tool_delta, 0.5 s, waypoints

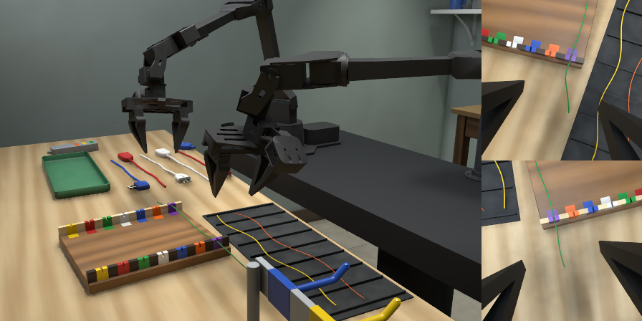R -174 279 1051, 6 93 -36, -85 -14 -50, 66. L -12 278 778, -28 94 19, 85 15 50, 66. Camera 420, 0 28 96, 100 1 0

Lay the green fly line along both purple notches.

done
